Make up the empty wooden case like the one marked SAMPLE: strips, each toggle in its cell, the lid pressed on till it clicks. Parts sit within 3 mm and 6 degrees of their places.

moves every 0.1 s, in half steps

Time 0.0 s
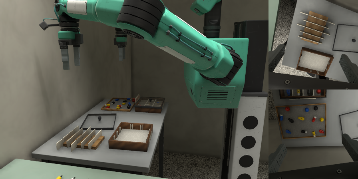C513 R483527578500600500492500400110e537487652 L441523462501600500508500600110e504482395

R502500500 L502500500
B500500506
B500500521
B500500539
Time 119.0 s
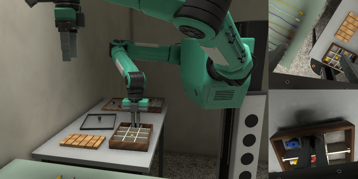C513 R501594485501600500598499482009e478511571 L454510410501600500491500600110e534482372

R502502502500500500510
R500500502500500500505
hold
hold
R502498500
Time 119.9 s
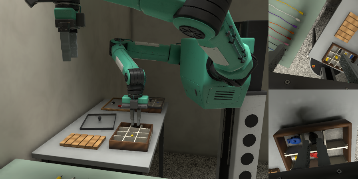C513 R501590485501600500598499482014e478509572 L454510410501600500491500600110e534482372

R502458520500516500500
R501462542500532500507e509464543
R500468574500556500500e512466575
R501472600500578500500e518474604
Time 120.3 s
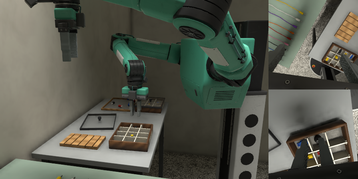C513 R501581494501600500592499460021e480502581 L454510410501600501491499600110e534482372

R501480618500592500500e529476621
R501486622500596500500
R501490622500598500500
R501492626502598498500
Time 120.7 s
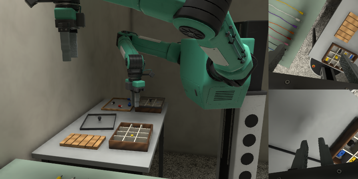C513 R501578519500600499545499410021e488498608 L454510410501600501491500600110e534482372

R501496626502598498500e569498629
R501498626502598498500e581502626
R499500624502600500500e593512625
R499504624502598500500e603526620
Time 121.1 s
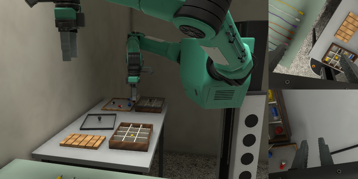C513 R500577545501600499474499403021e505499635 L454510410501600500491500600110e534482372

R501506626502598500500e616532613
R501508624502598500500e623538603
R499510624502598500500e628546588
R499514626502598500500e635550576
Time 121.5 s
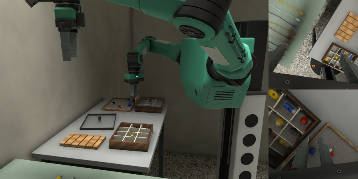C513 R500578571500600499417500445021e531508658 L454510410501600500491500600110e534482372

R501518626502600500500
R501524624502598500500
R499530614502590498500
R501536598502576498500
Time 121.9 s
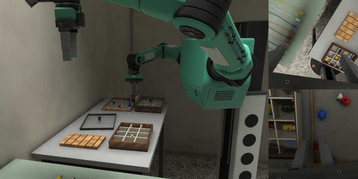C513 R500583596501600499401501511021e558520668 L454510410501600500491500600110e534482372

R499538570502552500500
R499536540502530502500
R501522518504514502500
R502510506
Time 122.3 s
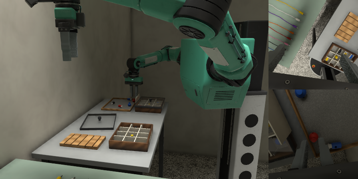C513 R500590606500600499407500538021e567524670 L454510410501600500491500600110e534482372

hold
hold
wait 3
R500498498
hold
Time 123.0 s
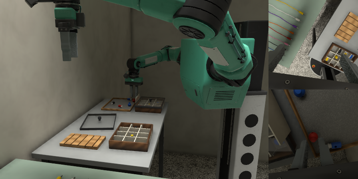C513 R499590606500600500407500538021e567524670 L454510410501600500491500600110e534482372

R502500498
hold
hold
R502512500
R502522500
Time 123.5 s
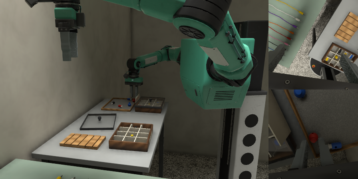C513 R499591606500600500407500538021e567524669 L454510410501600500491500600110e534482372

R502522500
R502516500
hold
R502502500500500500479
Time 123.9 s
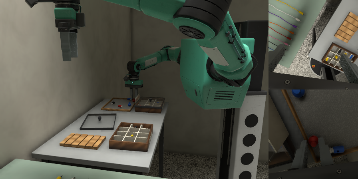C513 R500595606500600500407500538021e566524669 L454510410501600500491500600110e534482372

hold
hold
hold
R502498500
R502484500
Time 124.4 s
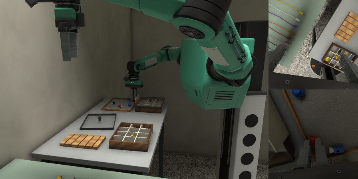C513 R500594606500600500407500538009e566524669 L454510410501600500491500600110e534482372

R500466500
R500452498
R502446496
R501452482
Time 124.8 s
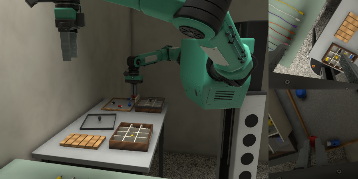C513 R499585606500600500407500538009e567524670 L454510410501600500491500600110e534482372

R497462460500498500500
R491470429
R489476403500496500500e397448478
R489480383e372434462
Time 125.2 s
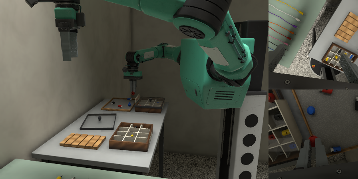C513 R498578592500600500407500536009e553517667 L454510410501600500491500600110e534482372

R487484375498496500500e362432443
R488488371498494500500e361438429
R488490369e364444416
R488492369498496502500e369452398
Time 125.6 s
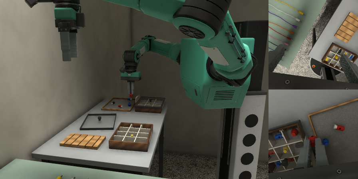C513 R495576566500600501406500533009e523504652 L454510410501600500491500600110e534482372

R486494369498496500500e378462389
R486496369498494500500e390468384
R486498369e403476378
R488498367498496502500e413484371
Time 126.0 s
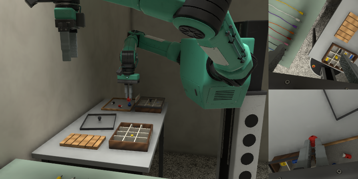C513 R492575538500600501405500530009e499496627 L454510410501600500491500600110e534482372

R488500369498494502500e426490368
R486502369e438494369
R486504369498496500500e449498372
R486504369498496500500
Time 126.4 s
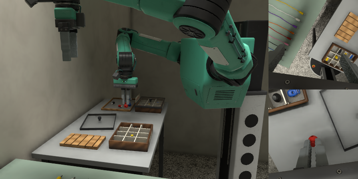C513 R489575510500600500404500527009e486494599 L454510410501600500491500600110e534482372

R486506371498494502500
R486508371498494502500
R486510371
R486512371498496500500
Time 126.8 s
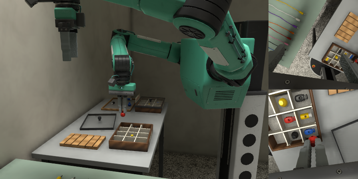C513 R487577483501600501403500523009e480498572 L454510410501600500491500600110e534482372

R485516375498496502500e501522380
R486522387498496502500e506526390
R487524405498496502500e511526409
R491526435e509528436
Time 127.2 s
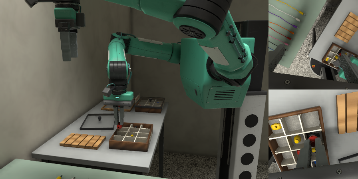C513 R484581459501600500402501520009e481503549 L454510410501600500491500600110e534482372

R493526461
R495516484
hold
R500500502
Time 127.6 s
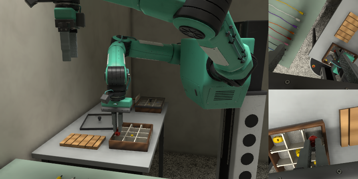C513 R483584453500600500402500520009e482506543 L454510410501600501491500600110e534482372

hold
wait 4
R502500504
hold
hold
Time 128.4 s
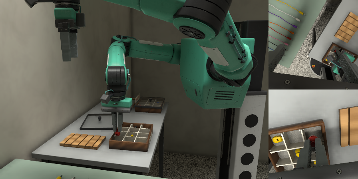C513 R483584454500600500402500520009e482506544 L454510410501600501491500600110e534482372

hold
R502508500
R502518500
R502528500
R502534502
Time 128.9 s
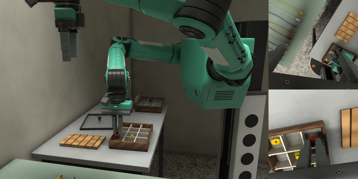C513 R483588453500600500402500520009e482508543 L454510410501600501491500600110e534482372

R502532502
R502526502
R502518502
R502512502
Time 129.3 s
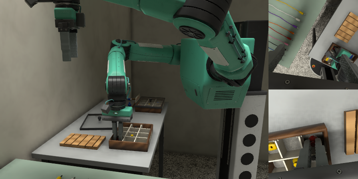C513 R483594453500600500402500520009e482511542 L454510410501600501491500600110e534482372

hold
R502502502500500498510
R502500502500500498505
hold
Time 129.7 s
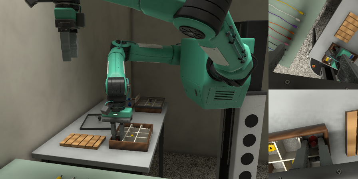C513 R483594453501600500402501520015e482512542 L454510410501600501491500600110e534482372

hold
R502498502
R502490502
R502482502
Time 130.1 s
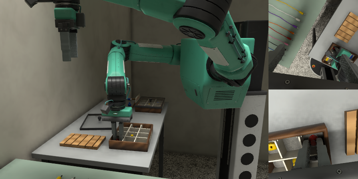C513 R483593453501600500402501520014e482512543 L454510410501600501491500600110e534482372

R502476502
R502474504500498502500
R500476522500494502500
R501480546500490500511
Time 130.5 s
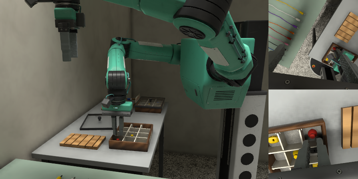C513 R483588456500600500401500517015e481508545 L454510410501600501491499600110e534482372

R498484576500484500500
R497486598500478500500
R495490616500474498500
R497492626500472498500e497482622
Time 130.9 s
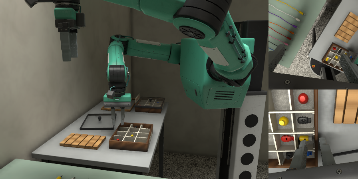C513 R482585477501600499400501501025e479505564 L454510410501600501491499600110e534482372

R498494630500470500500
R498496630500470500500
R496498630502470498500
R496500630502470498500
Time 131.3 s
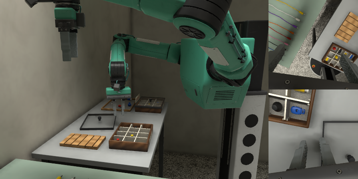C513 R481585505501600499402501479025e481503591 L454510410501600501491500600110e534482372

R496500630500470500500e539496623
R496500630500470500500
R496502628502470500500
R496504628502472498500
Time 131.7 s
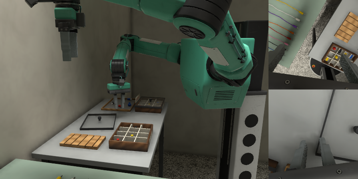C513 R480585532500600499409500458025e491503617 L454510410501600501491500600110e534482372

R498504628502472498500e572508614
R498506630502470500500e580506606
R496508628502470500500
R497510624500472500500
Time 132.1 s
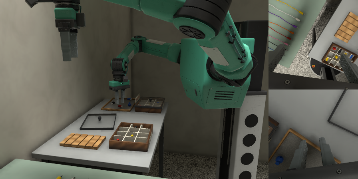C513 R479586559501600499420500439025e508506640 L454510410501600500491500600110e534482372

R498512612500476500500
R499514594502478500500
R499516568502484500500e549510538
R499516546502490500500
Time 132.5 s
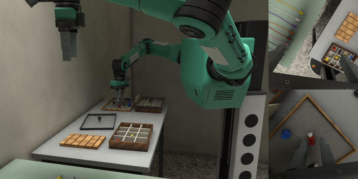C513 R478589577501600499430500429025e524510654 L454510410501600500491500600110e534482372

R498510522
R502504506
R502500500
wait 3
R502500498
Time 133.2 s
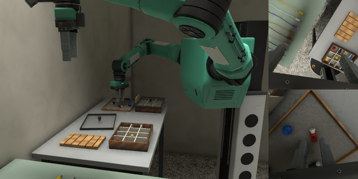C513 R478590579501600500431500428025e525511655 L454510410501600500491500600110e534481372

hold
R502500498
hold
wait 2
R502512500500498500500
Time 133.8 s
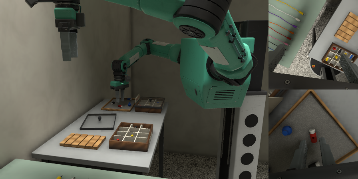C513 R478590578501600500430500428025e525511655 L454510410501600500491500600110e534481372

R502526500
R502534500
R502532500
R502526500
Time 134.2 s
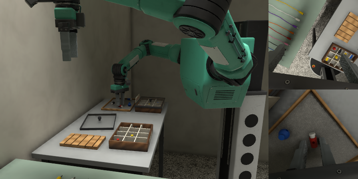C513 R478596578501600500431501428025e524513654 L454510410501600500491500600110e534481372

R500516500500500502500
hold
R502502500500500500475
hold
